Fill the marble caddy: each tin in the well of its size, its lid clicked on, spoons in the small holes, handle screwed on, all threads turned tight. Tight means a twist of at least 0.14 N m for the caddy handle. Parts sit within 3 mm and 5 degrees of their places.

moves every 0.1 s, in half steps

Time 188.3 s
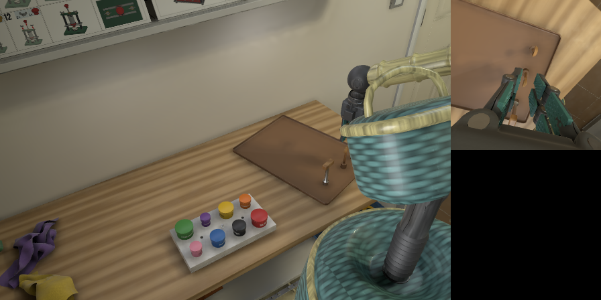C539 R603701514499600499570500428024e685593440

hold
hold
hold
R499514497503502499500
R499530497e496506511
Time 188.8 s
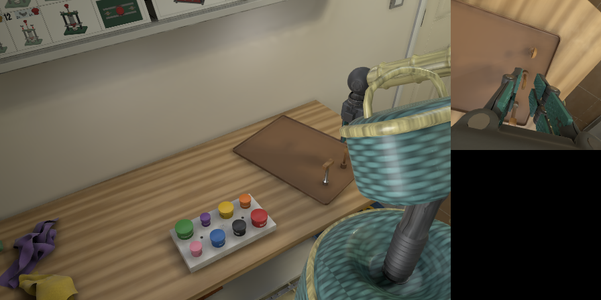C539 R604703513500600500569500428024e684593440

R499544497e496514518
R500550500e494516519
R501540498
R501522498
R501510498
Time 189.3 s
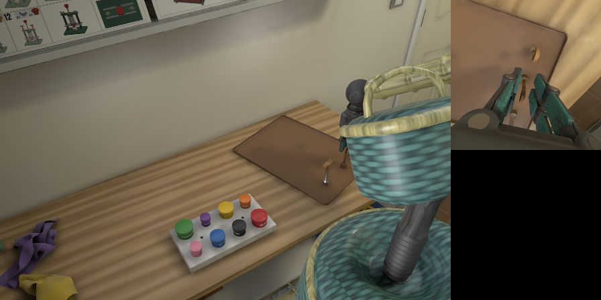C539 R604713513500600500569500428024e683596444

hold
hold
R498498499500500500492
hold
hold
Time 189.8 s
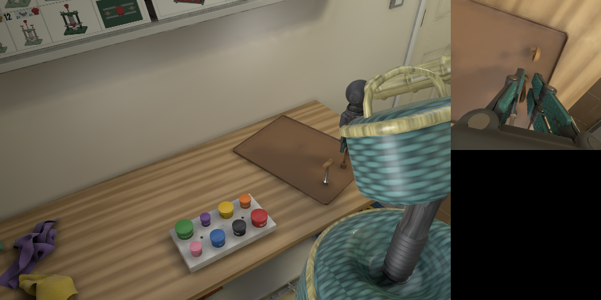C539 R604713513500600500569500428016e683596445

hold
R498498499500500500484
hold
R500500500
hold
hold
